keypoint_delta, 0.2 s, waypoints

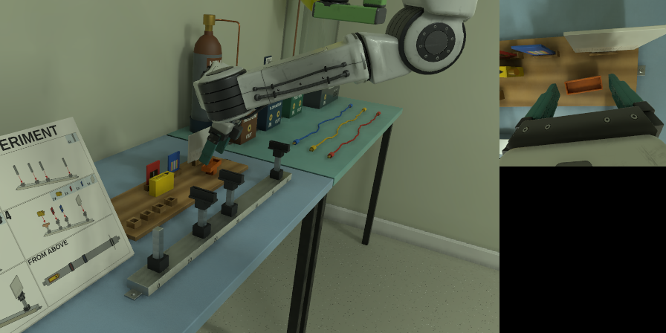R -70 468 1238, -34 93 12, 34 0 94, 93. Base. Camera 541, 3 37 93, 100 -8 0

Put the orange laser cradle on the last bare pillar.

R501515500507501522492501479 B500500500
